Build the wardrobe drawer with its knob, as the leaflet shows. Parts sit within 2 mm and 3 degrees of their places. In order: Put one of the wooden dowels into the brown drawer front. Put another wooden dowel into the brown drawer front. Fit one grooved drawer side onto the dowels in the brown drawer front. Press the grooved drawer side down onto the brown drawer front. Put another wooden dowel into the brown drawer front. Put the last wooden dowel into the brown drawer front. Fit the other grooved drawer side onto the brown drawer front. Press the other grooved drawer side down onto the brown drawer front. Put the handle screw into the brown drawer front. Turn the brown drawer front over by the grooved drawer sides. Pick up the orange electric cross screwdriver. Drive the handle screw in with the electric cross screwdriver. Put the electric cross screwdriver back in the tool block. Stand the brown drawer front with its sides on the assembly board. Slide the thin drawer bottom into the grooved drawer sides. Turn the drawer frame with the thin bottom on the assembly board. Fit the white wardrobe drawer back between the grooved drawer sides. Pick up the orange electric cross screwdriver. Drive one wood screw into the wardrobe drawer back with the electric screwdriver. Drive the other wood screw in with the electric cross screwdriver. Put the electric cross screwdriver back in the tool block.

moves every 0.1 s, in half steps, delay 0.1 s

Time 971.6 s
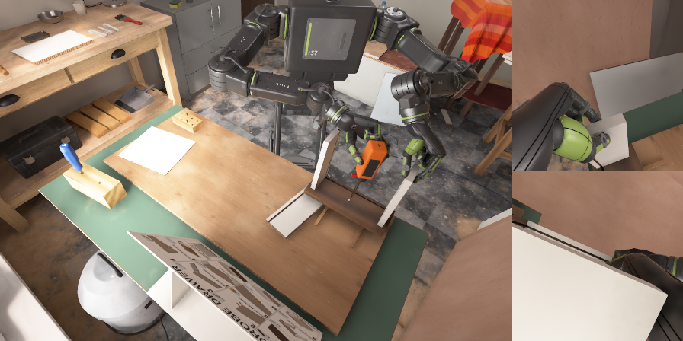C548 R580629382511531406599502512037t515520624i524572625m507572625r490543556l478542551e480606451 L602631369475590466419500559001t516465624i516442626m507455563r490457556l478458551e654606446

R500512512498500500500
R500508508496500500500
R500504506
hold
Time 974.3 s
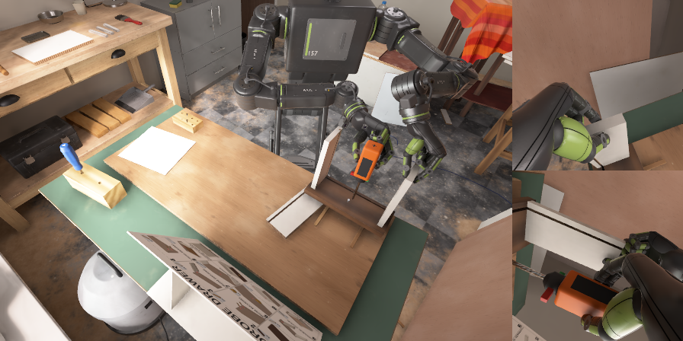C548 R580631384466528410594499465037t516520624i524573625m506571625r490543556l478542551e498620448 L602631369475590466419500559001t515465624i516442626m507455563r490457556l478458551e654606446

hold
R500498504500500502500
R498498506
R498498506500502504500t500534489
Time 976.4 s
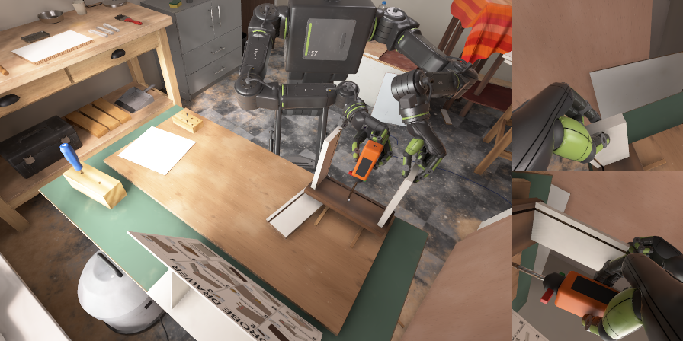C548 R580632385465527410593503464036t515521624i524572625m505572625r490543556l478542551e499619447 L602631369475590466419500559001t515465624i516442626m507455563r490457556l478458551e654606446

R502496502
hold
hold
hold
hold
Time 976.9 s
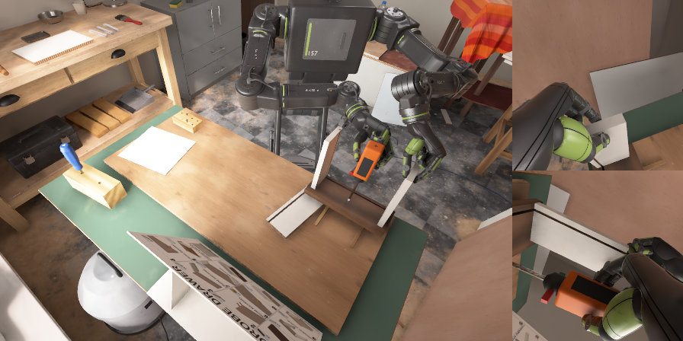C548 R580632385464527410593503464036t515521624i524572625m505572625r490543556l478542551e500619447 L602631369475590466419500559001t515465624i516442626m507455563r490457556l478458551e654606446

hold
R498498502
R498500502
R498502502
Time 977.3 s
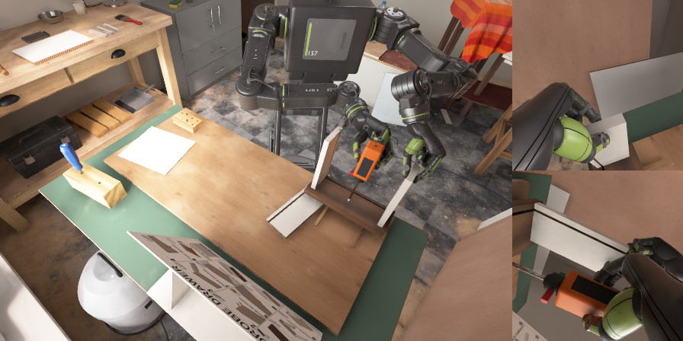C548 R580632385465527410593503464036t515521624i524572625m505572625r490543556l478542551e500619447 L602631369475590466419500559001t515465624i516442626m507455563r490457556l478458551e654606446

R498502502
R498500504
R498500504
hold
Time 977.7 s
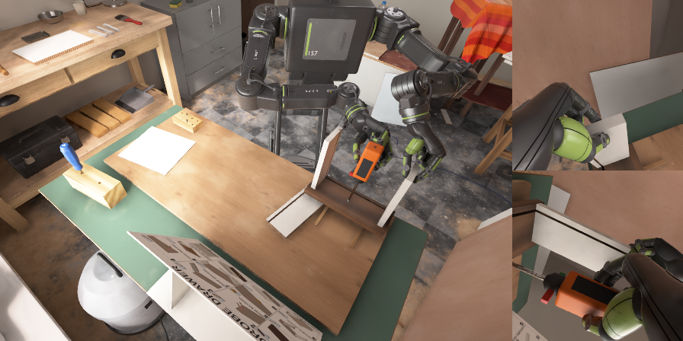C548 R580633385465527410593503464036t514521624i523572625m505572625r490543556l478542551e500620448 L602631369475590466419500559001t515465624i516442626m507455563r490457556l478458551e654606446

R498500502
R498502502
hold
R498502502
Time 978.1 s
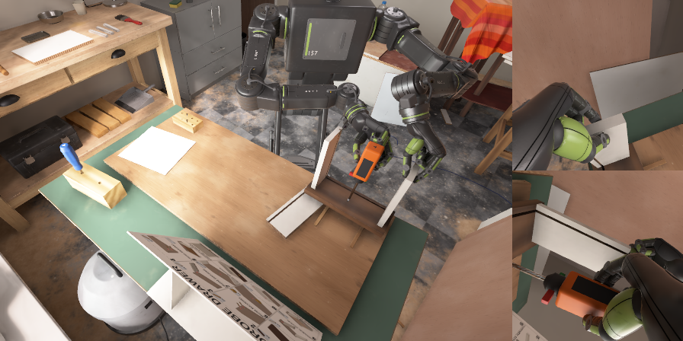C548 R580633385465527410593503464036t513521624i523572625m505572625r490543556l478542551e500620448 L602631369475590466419500559001t515465624i516442626m507455563r490457556l478458551e654606446

R498504502
hold
R498506502
hold
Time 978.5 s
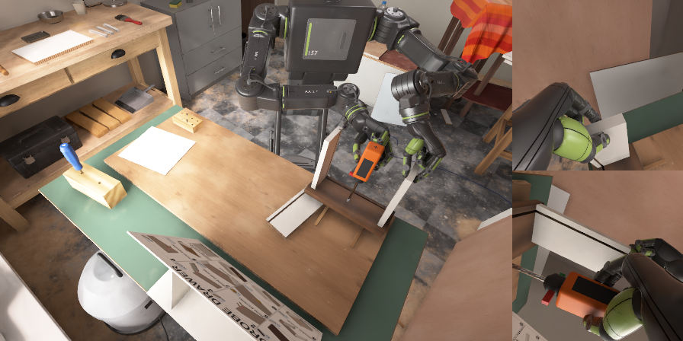C548 R580633385465526410593503464036t513521624i523572625m505572625r490543556l478542551e500620448 L602631369475590466419500559001t515465624i516442626m507455563r490457556l478458551e654606446

R496506502
hold
hold
hold
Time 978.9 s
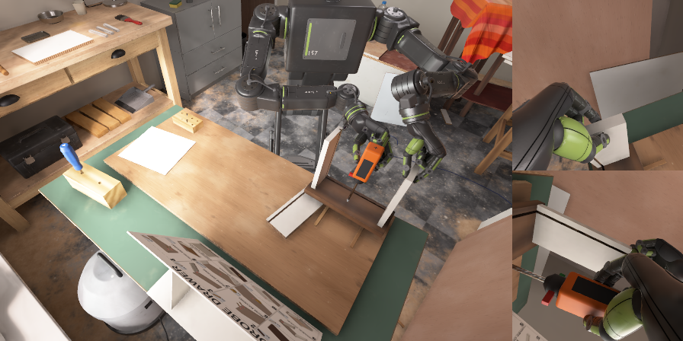C548 R580634385465526410593503464036t512521624i523572625m505572625r490543556l478542551e500621448 L602631369475590466419500559001t515465624i516442626m507455563r490457556l478458551e654606446

hold
hold
Rt507546480i498476493
hold
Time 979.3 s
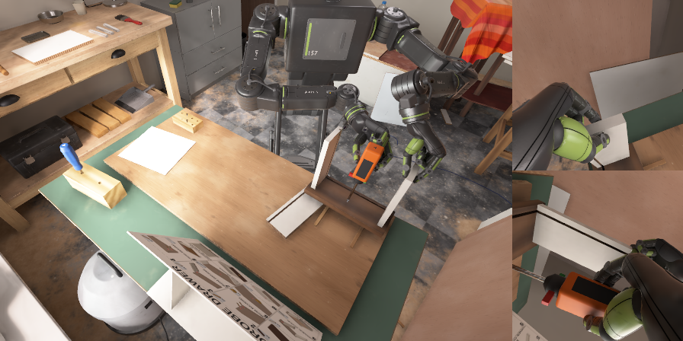C548 R580634385465526410593503464036t513521624i523572625m505572625r490543556l478542551e500621448 L602631369475590466419500559001t515465624i516442626m507455563r490457556l478458551e654606446

hold
hold
hold
hold
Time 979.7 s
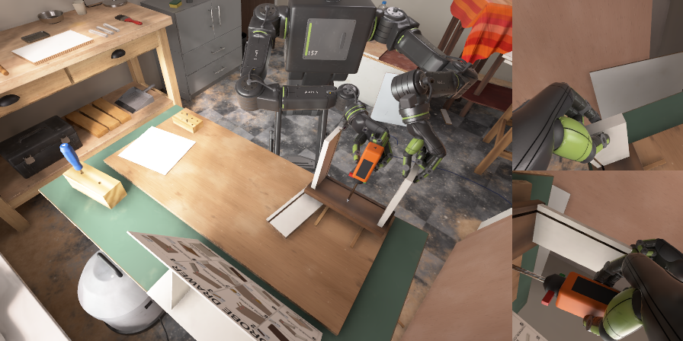C548 R580634385465526410593503464036t513521624i523572625m505572625r490543556l478542551e500621448 L602631369475590466419500559001t515465624i516442626m507455563r490457556l478458551e654606446

hold
hold
hold
hold
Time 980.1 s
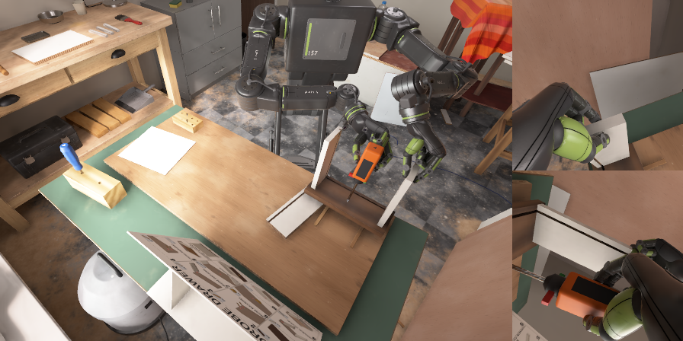C548 R580634385465526410593503464036t513521624i523572625m505572625r490543556l478542551e500621448 L602631369475590466419500559001t515465624i516442626m507455563r490457556l478458551e654606446

Rt508546479
hold
hold
hold
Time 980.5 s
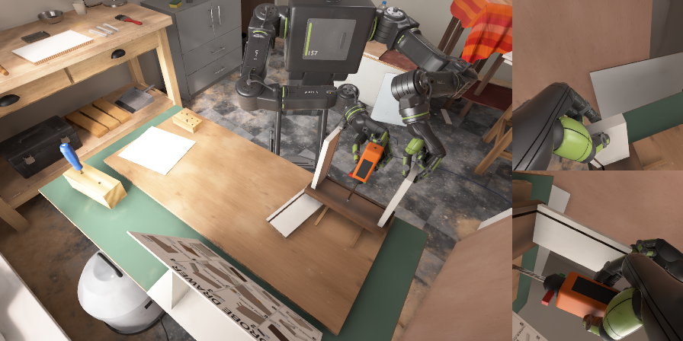C548 R580634385465526410593503464036t513521624i523572625m505572625r490543556l478542551e500621448 L602631369475590466419500559001t515465624i516442626m507455563r490457556l478458551e654606446

hold
hold
hold
hold
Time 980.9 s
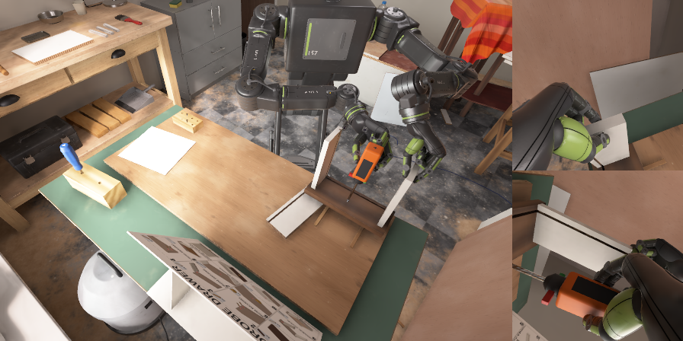C548 R580634385465526410593503464036t513521624i523572625m505572625r490543556l478542551e500621448 L602631369475590466419500559001t515465624i516442626m507455563r490457556l478458551e654606446

hold
hold
hold
hold
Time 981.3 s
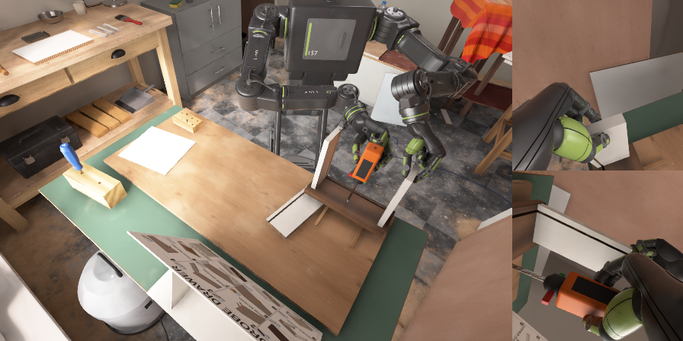C548 R580634385465526410593503464036t513521624i523572625m505572625r490543556l478542551e500621448 L602631369475590466419500559001t515465624i516442626m507455563r490457556l478458551e654606446

hold
hold
hold
hold
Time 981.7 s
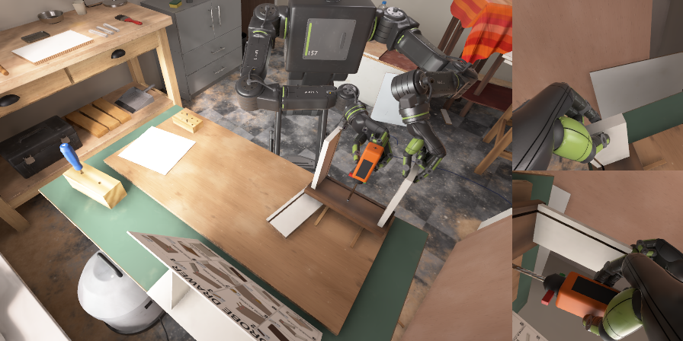C548 R580634385465526410593503464036t513521624i523572625m505572625r490543556l478542551e500621448 L602631369475590466419500559001t515465624i516442626m507455563r490457556l478458551e654606446

hold
hold
hold
hold
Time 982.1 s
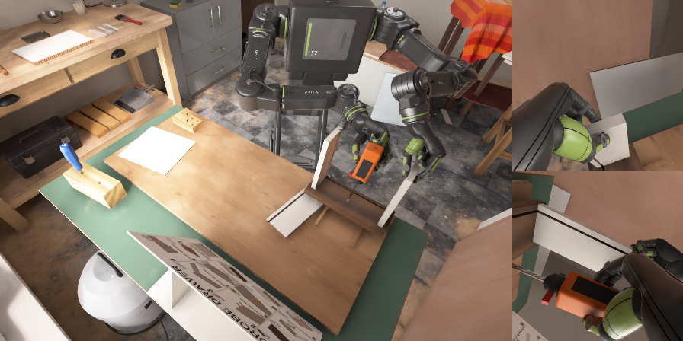C548 R580634385465526410593503464036t513521624i523572625m505572625r490543556l478542551e500621448 L602631369475590466419500559001t515465624i516442626m507455563r490457556l478458551e654606446

hold
Rt509546479i498475492
hold
hold
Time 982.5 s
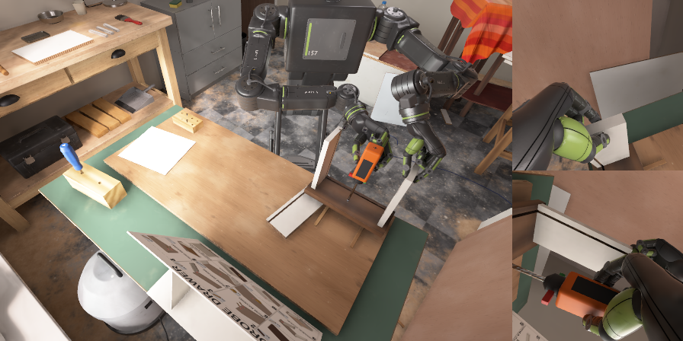C548 R580634385465526410593503464036t514521624i524572625m505572625r490543556l478542551e500621448 L602631369475590466419500559001t515465624i516442626m507455563r490457556l478458551e654606446

hold
hold
hold
hold
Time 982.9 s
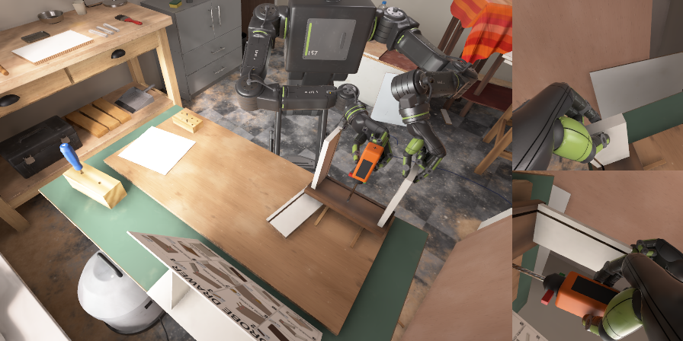C548 R580634385464526410593503464036t514521624i524572625m505572625r490543556l478542551e500621448 L602631369475590466419500559001t515465624i516442626m507455563r490457556l478458551e654606446

hold
hold
hold
hold
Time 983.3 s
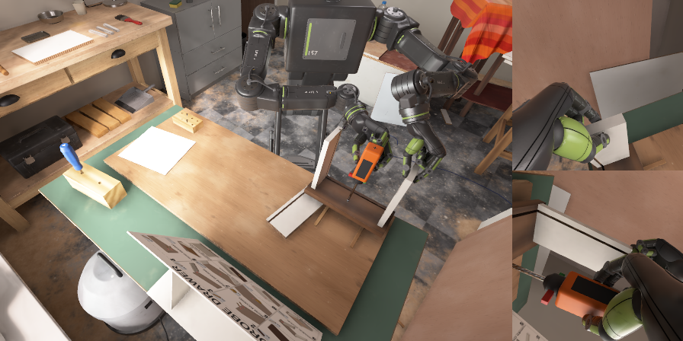C548 R580634385464526410593503464036t514521624i524572625m505572625r490543556l478542551e500621448 L602631369475590466419500559001t515465624i516442626m507455563r490457556l478458551e654606446

hold
hold
hold
hold
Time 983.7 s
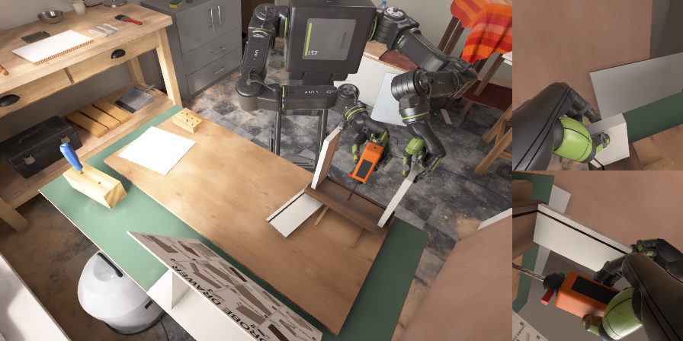C548 R580634385464526410593503464036t514521624i524572625m505572625r490543556l478542551e500621448 L602631369475590466419500559001t515465624i516442626m507455563r490457556l478458551e654606446

hold
hold
hold
hold
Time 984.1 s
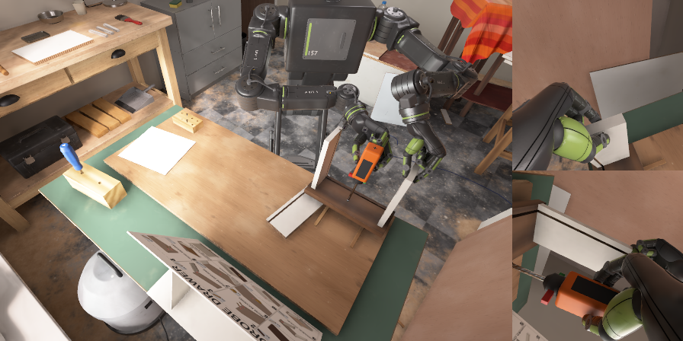C548 R580634385464526410593503464036t514521624i524572625m505572625r490543556l478542551e500621448 L602631369475590466419500559001t515465624i516442626m507455563r490457556l478458551e654606446

hold
hold
hold
hold
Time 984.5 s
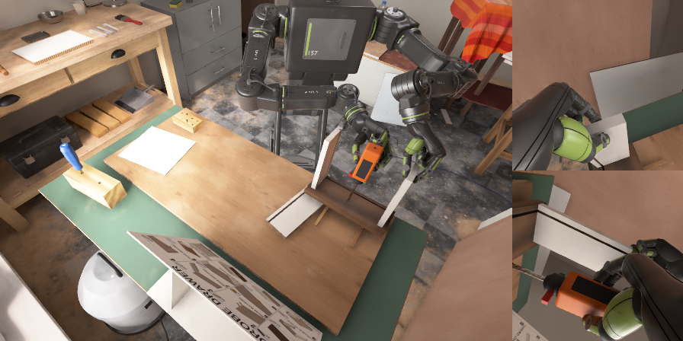C548 R580634385464526410593503464036t514521624i524572625m505572625r490543556l478542551e500621448 L602631369475590466419500559001t515465624i516442626m507455563r490457556l478458551e654606446

hold
hold
hold
hold
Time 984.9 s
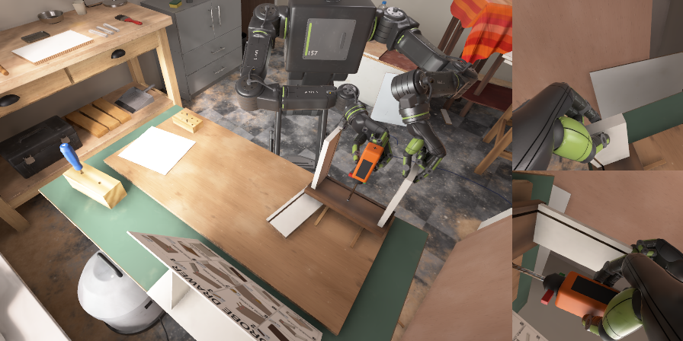C548 R580634385464526410593503464036t514521624i524572625m505572625r490543556l478542551e500621448 L602631369475590466419500559001t515465624i516442626m507455563r490457556l478458551e654606446

hold
hold
hold
hold
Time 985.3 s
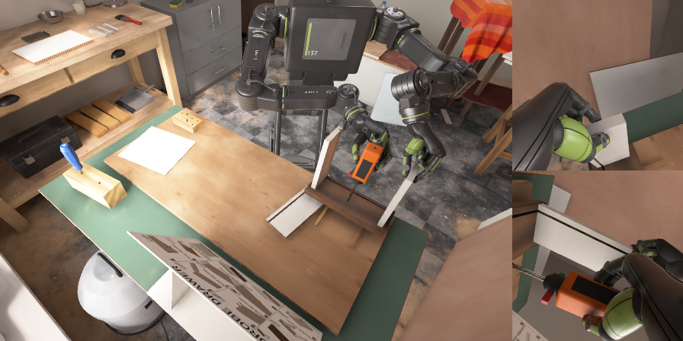C548 R580634385464526410593503464036t514521624i524572625m505572625r490543556l478542551e500621448 L602631369475590466419500559001t515465624i516442626m507455563r490457556l478458551e654606446

hold
hold
hold
hold
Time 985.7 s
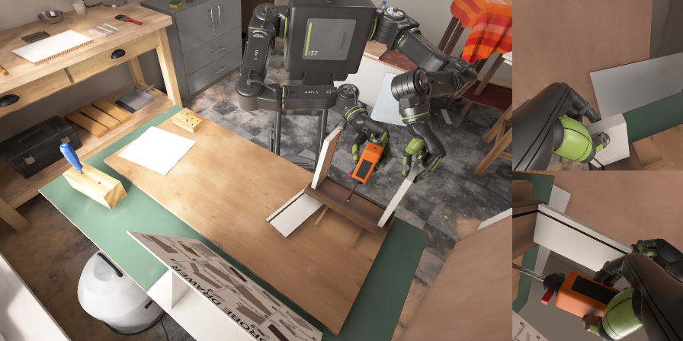C548 R580634385464526410593503464036t514521624i524572625m505572625r490543556l478542551e500621448 L602631369475590466419500559001t515465624i516442626m507455563r490457556l478458551e654606446

hold
hold
hold
hold
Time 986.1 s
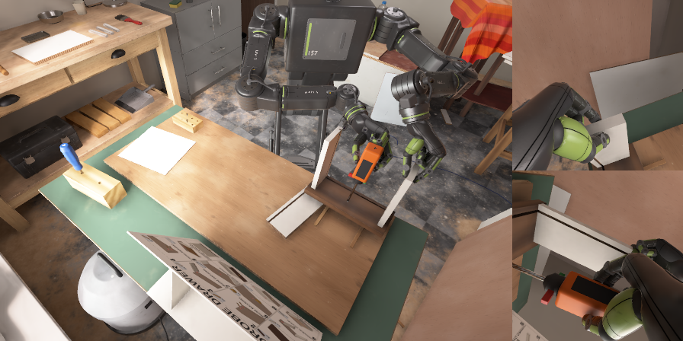C548 R580634385464526410593503464036t514521624i524572625m505572625r490543556l478542551e500621448 L602631369475590466419500559001t515465624i516442626m507455563r490457556l478458551e654606446

hold
hold
hold
hold
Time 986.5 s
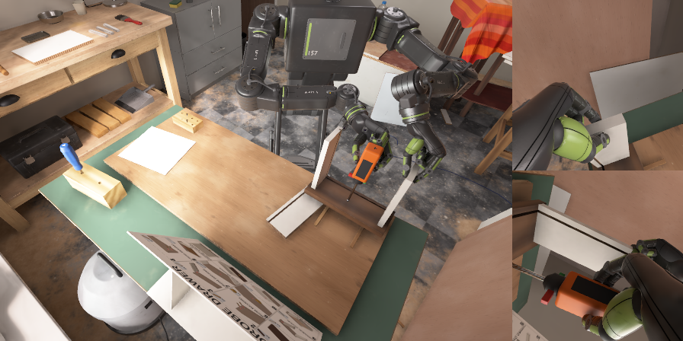C548 R580634385464526410593503464036t514521624i524572625m505572625r490543556l478542551e500621448 L602631369475590466419500559001t515465624i516442626m507455563r490457556l478458551e654606446

hold
hold
hold
Lt509461478
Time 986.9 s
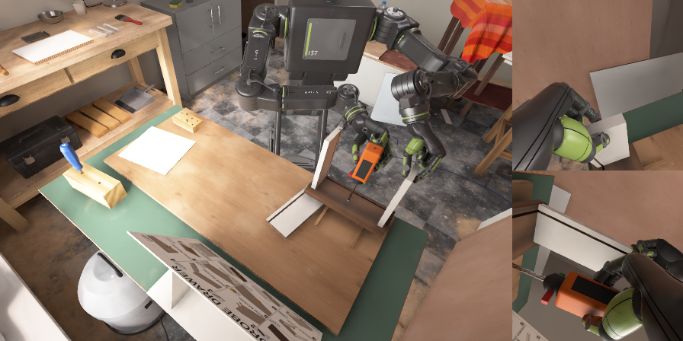C548 R580634385464526410593503464036t514521624i524572625m505572625r490543556l478542551e500621448 L602631369475590466419500559001t515465624i516442626m507455563r490457556l478458551e654606446

R500502504
hold
hold
R500504504500500498500
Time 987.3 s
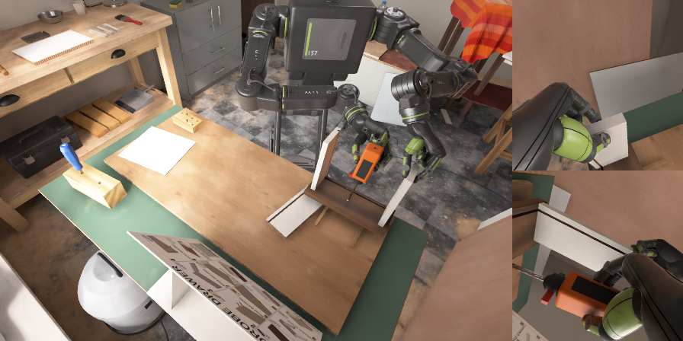C548 R580634385464526410593503464036t514521624i524572625m505572625r490543556l478542551e500621448 L602631369475590466419500559002t516465624i516442626m507455563r490457556l478458551e654606446

hold
R500504504500498500500
hold
hold
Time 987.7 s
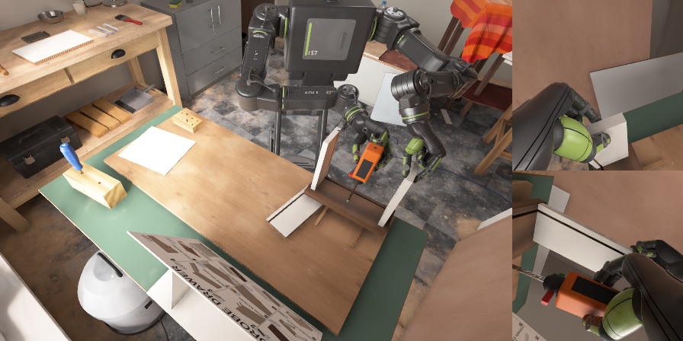C548 R581634385465525410593503465036t514521624i524572625m505572625r490543556l478542551e500621448 L602631369475590466419500559002t516465624i516442626m507455563r490457556l478458551e654606446

R498506502
hold
hold
hold
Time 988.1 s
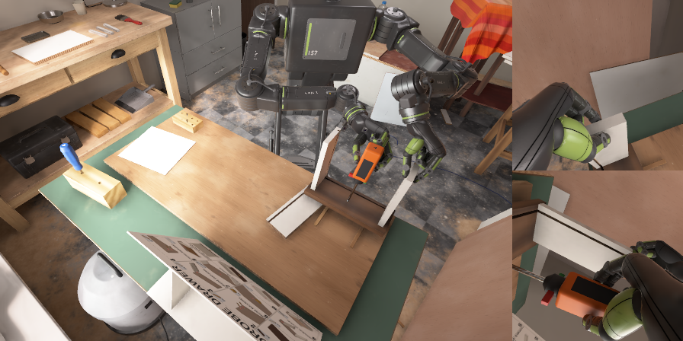C548 R581634385465525410594503465036t514521624i524572625m505572625r490543556l478542551e500621448 L602631369475590466419500559002t516465624i516442626m507455563r490457556l478458551e654606446

hold
hold
hold
hold
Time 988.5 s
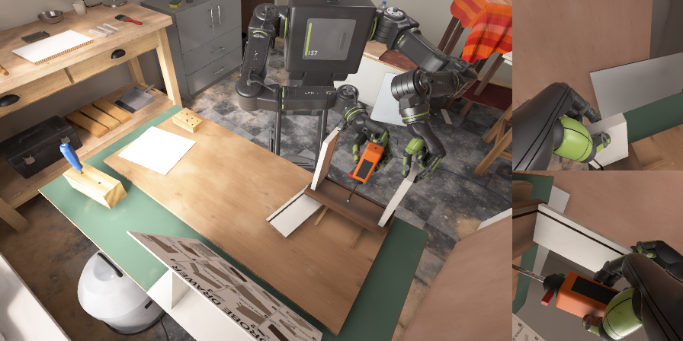C548 R581634385465525410594503465036t514521624i524572625m505572625r490543556l478542551e500621448 L602631369475590466419500559002t516465624i516442626m507455563r490457556l478458551e654606446

hold
Lt507460478
R498506502
Rt510546479i496474492m501478492
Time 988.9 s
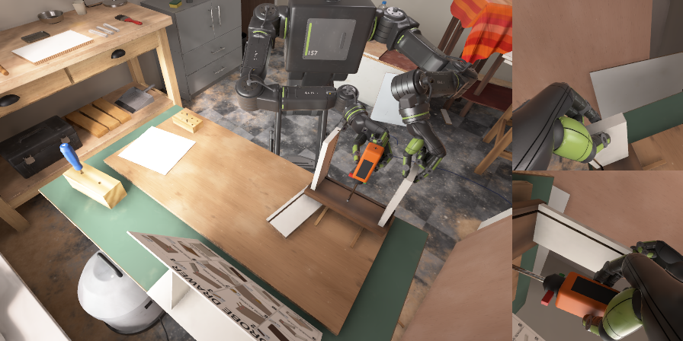C548 R581634385465525410594503465036t514521624i524572625m505572625r490543556l478542551e500621448 L602631369475590466419500559002t516465624i516442626m507455563r490457556l478458551e654606446

hold
hold
Ri499475492m498479492
hold
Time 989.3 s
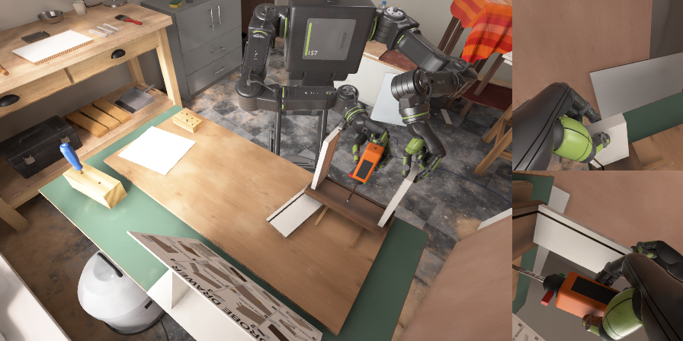C548 R581634385465525410594503465036t514521624i521572625m507572625r490543556l478542551e500621448 L602631369475590466419500559001t516465624i516442626m507455563r490457556l478458551e654606446

hold
R496506502
hold
R498508502
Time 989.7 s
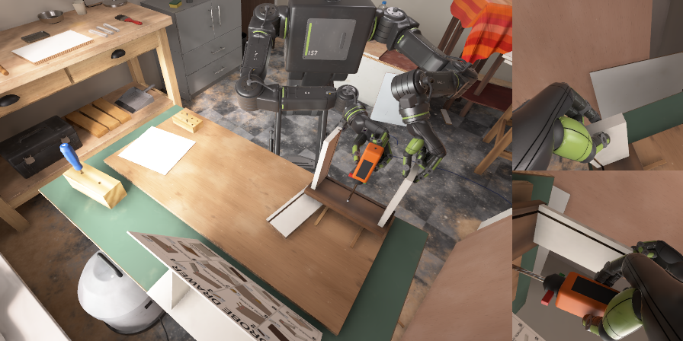C548 R580634385465525410594503465036t514521624i523572625m506572625r490543556l478542551e500621448 L602631369475590466419500559001t516465624i516442626m507455563r490457556l478458551e654606446

hold
hold
hold
hold
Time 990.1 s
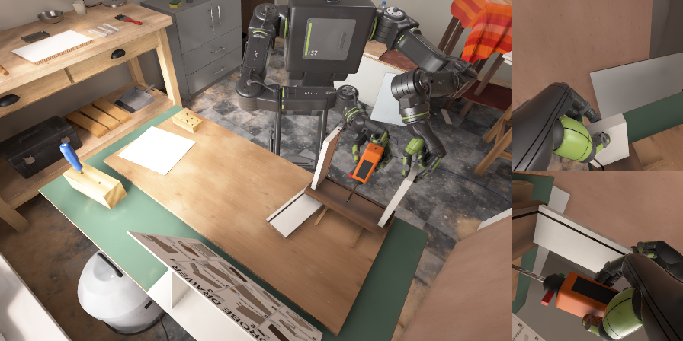C548 R581635385465525410594503465036t514521624i523572625m506572625r490543556l478542551e500621448 L602631369475590466419500559001t516465624i516442626m507455563r490457556l478458551e654606446

hold
hold
hold
hold
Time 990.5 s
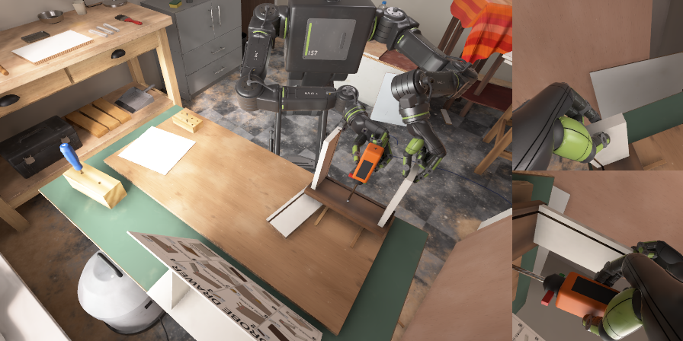C548 R581635385465525410594503465036t514521624i523572625m506572625r490543556l478542551e500621448 L602631369475590466419500559001t516465624i516442626m507455563r490457556l478458551e654606446

hold
hold
hold
R496508502
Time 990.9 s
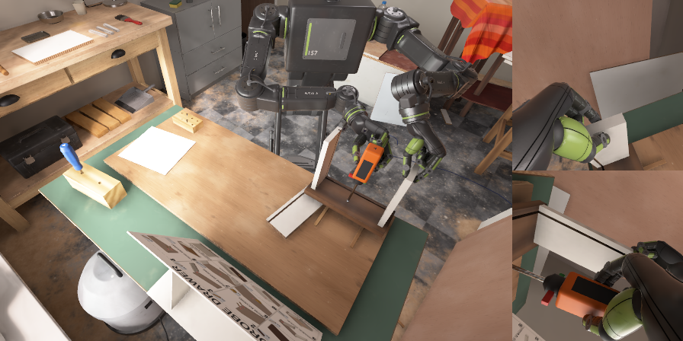C548 R581635385465525410594503465036t514521624i523572625m506572625r490543556l478542551e500621448 L602631369475590466419500559001t516465624i516442626m507455563r490457556l478458551e654606446

hold
hold
hold
hold
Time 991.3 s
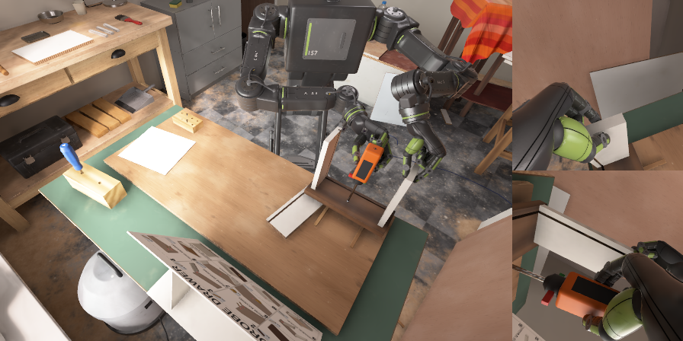C548 R581635385465525410594503465036t514521624i523572625m506572625r490543556l478542551e500622448 L602631369475590466419500559001t516465624i516442626m507455563r490457556l478458551e654606446

hold
hold
R498508502
hold
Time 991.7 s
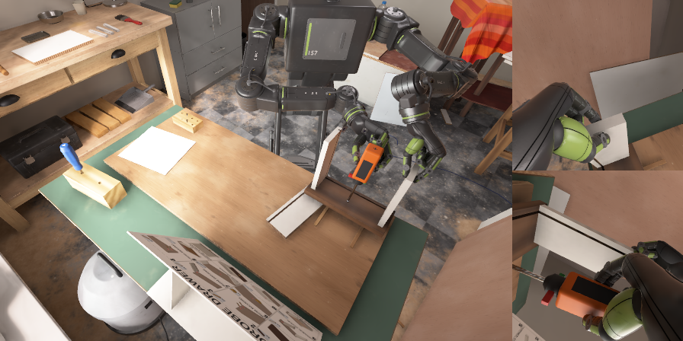C548 R581635385465525410594503465036t514521624i523572625m506572625r490543556l478542551e500622448 L602631369475590466419500559001t516465624i516442626m507455563r490457556l478458551e654606446

hold
hold
R496508502
hold
